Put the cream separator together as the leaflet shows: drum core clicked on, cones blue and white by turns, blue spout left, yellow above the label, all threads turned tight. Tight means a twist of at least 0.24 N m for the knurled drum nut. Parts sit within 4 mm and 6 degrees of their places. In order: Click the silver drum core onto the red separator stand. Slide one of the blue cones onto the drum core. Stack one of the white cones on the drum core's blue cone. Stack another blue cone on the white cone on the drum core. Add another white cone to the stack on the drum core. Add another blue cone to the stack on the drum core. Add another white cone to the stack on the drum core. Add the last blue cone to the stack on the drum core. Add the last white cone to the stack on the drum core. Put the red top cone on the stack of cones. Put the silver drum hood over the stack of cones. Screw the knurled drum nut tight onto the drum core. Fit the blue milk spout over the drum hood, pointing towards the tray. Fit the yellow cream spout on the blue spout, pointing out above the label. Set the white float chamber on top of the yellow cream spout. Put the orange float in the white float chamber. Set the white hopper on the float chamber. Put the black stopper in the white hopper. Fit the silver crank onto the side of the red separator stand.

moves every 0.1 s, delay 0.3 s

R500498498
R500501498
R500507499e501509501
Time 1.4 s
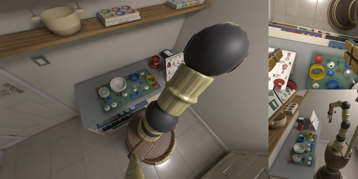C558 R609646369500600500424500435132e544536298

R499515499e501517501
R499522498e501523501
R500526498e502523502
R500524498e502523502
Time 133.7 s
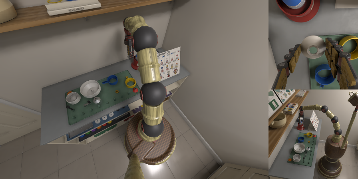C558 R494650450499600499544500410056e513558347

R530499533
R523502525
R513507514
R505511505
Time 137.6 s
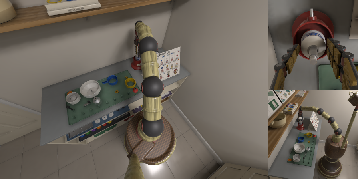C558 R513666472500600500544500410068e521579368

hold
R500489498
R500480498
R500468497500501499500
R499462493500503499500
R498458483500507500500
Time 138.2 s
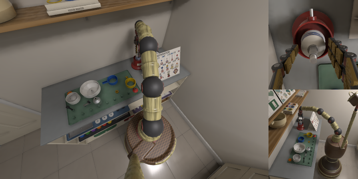C558 R513664472500600500544500410070e521579368

R498461470500510500500
R497472457500511500500
R496486448500512500500
R495499445500512500500
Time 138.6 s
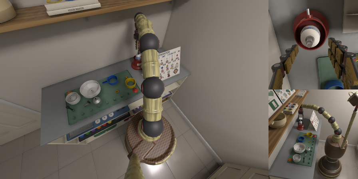C558 R513649467500600500538500407070e521573364

R495507445499511500500
R496514446499510500500
R496517447499510500500
R496518448499510500500
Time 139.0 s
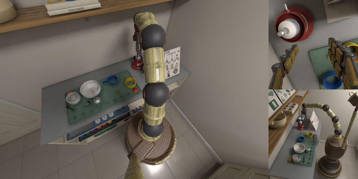C558 R511645448500600501521501402070e521556346

R496520448499509500500
R496522450499509500500
R496524450499509500500
R496525451499509500500
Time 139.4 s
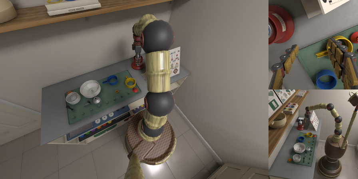C558 R509653426500600501507501400070e521547330

R496527452499509501500
R496528453499510501500
R496529454499510500500
R496531455500510500500
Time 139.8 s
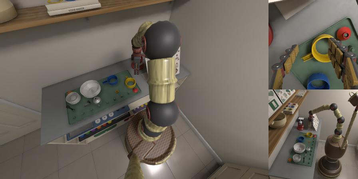C558 R507664406500600501494501400070e521542318

R497532457500510500500
R498531463499510500500
R498529472499509500500
R499524483500506501500
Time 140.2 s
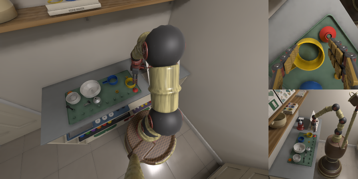C558 R505678388500600501479501402070e521541309

R500516492500503501500
R501507498
hold
R500499499500500500500
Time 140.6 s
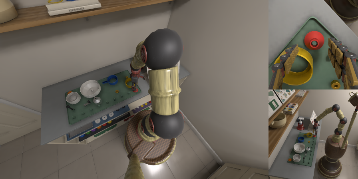C558 R504689378500600500468500405070e520543309

hold
hold
hold
hold
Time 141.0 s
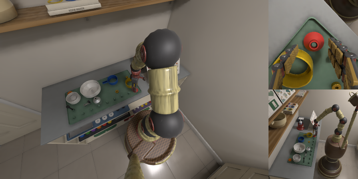C558 R504691378500600500468500405070e520544310

R501498500
hold
R501499500
hold
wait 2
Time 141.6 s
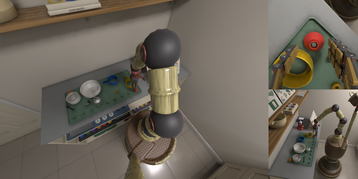C558 R504691378500600500468500405070e520544310

R500504498
R499511498
R499517498
R500519499
R501517498
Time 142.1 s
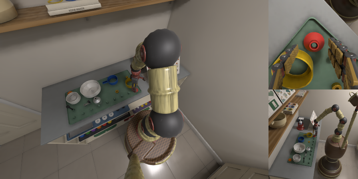C558 R504692378500600500468500405070e520544311

R501512498
R500505499
R500500499
R500500499500500500480
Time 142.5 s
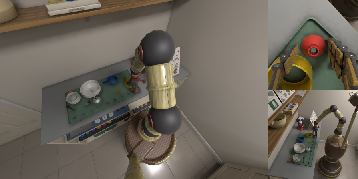C558 R504700378500600500468500405070e518547316

hold
hold
hold
hold
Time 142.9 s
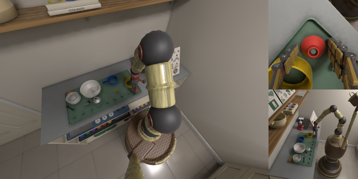C558 R504701378500600499468499405070e518548317

hold
hold
hold
hold
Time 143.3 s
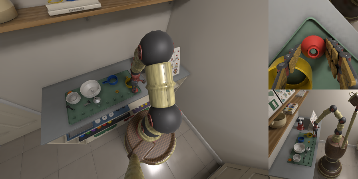C558 R504701378500600499468499405056e518548318

hold
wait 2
R500490499
R501480500
R501469506501497500500
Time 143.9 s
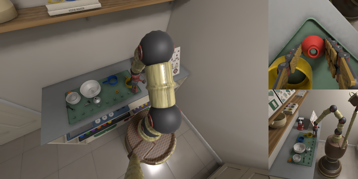C558 R504701378500600500468500405054e518548317

R502464512500494500500
R502460525500491500500
R503460535499490500500
R504463543500489500500
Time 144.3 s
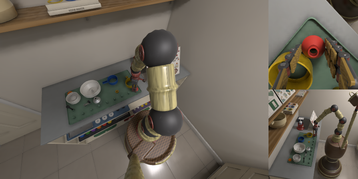C558 R504694378500600500469500405054e519545313

R504466546500490500500
R505468547500490499500
R505469548501490499500
R504471549501490500500
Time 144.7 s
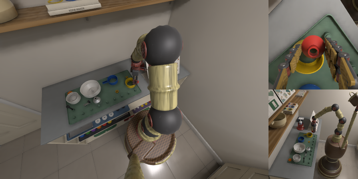C558 R506678392499600500483500401054e521543313

R504472549501491500500
R504474549501491500500
R504475550501490500500
R504476550501490500500
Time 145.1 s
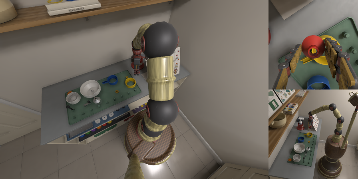C558 R508666412500600499497499400054e521544322

R504478551501490500500
R504480551501490500500
R504481552501490500500
R505483553501489500500
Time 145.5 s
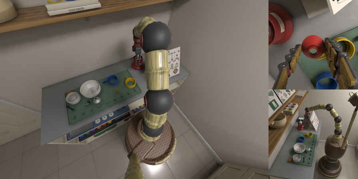C558 R510656433500600499512499401054e521550336

R505487552501488500500
R504495548502488500500
R503503540502488500500
R502511524501491500500
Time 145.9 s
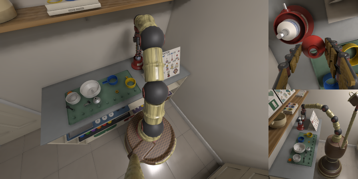C558 R512648455500600499526499404054e521561352

R501517510501494500500
R500518501
R500515498
R499508498
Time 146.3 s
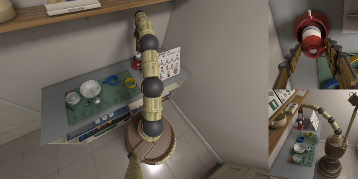C558 R514649471500600499542499409054e521576366

hold
hold
R500498498
hold
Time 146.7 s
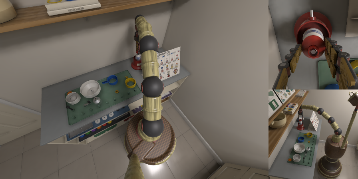C558 R514656472500600500544500410054e521577368

hold
hold
R500498497
hold
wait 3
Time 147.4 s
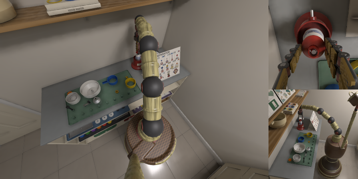C558 R514656472500600500544500410054e521577367

R499500498
R499502498
R499503498
R500503498
hold
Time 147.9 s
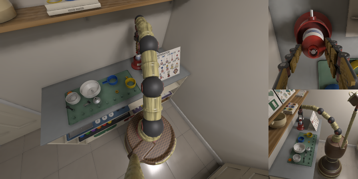C558 R513656472500600500544500410054e521577367

R500500498
hold
hold
R500504498
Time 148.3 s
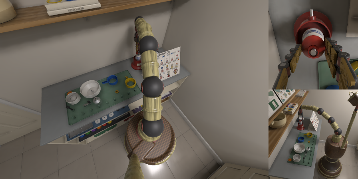C558 R513658472500600500544500410054e521578367

R500511498
R500514498
R500511498501499500516
R500505498
R500500498500500500500
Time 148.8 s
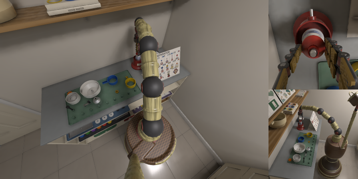C558 R513661472500600500544500410054e521578368

hold
hold
hold
hold
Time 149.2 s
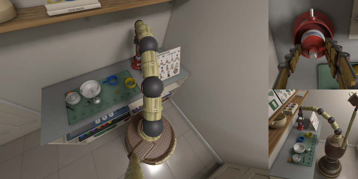C558 R513664472500600500544500410055e521579368

R500497498
hold
hold
hold
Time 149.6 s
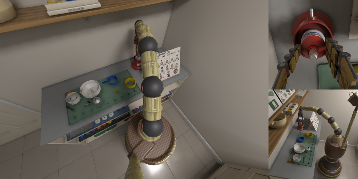C558 R513665472500600500544500410057e521579368

hold
R500489498
R500481498
R499477498501501500500
R497481494500503500500
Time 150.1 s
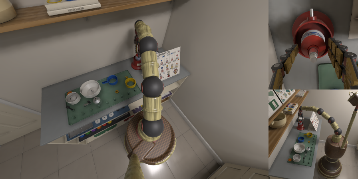C558 R513665472500600500544500410070e521579368

R489487483500505500500
R479493472500507500500
R471496461500509500500
R467498456500509500516
